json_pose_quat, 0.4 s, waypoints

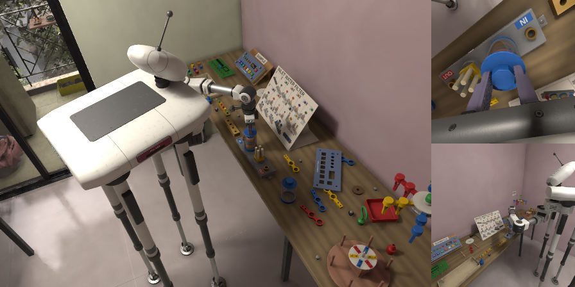R 580 -23 163, 1 -1 -100, 63 78 0, 33. Base. Camera -294 -949 1334, 41 58 -70, 76 -64 -10
{"arm": {"position": [0.580, -0.023, 0.163], "rotation": [0.006, 0.331, 0.943, -0.003], "gripper": 0.033}, "base": [0.000, 0.000, 0.000]}

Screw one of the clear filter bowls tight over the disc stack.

{"arm": {"position": [0.578, -0.022, 0.164], "rotation": [0.002, 0.470, 0.883, 0.005], "gripper": 0.044}, "base": [0.001, 0.000, 0.000]}
